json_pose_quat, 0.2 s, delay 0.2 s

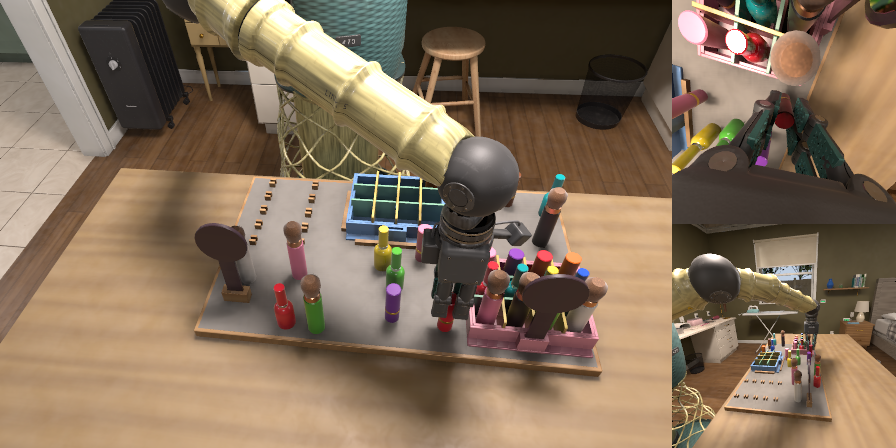R 922 38 99, 1 0 -100, 96 -27 1, 20. Camera 1295 -151 679, -69 6 -72, 13 99 -5
{"arm": {"position": [0.922, 0.038, 0.099], "rotation": [0.002, 0.798, 0.603, 0.003], "gripper": 0.020}}

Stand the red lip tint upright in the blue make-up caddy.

{"arm": {"position": [0.875, 0.040, 0.159], "gripper": 0.016}}
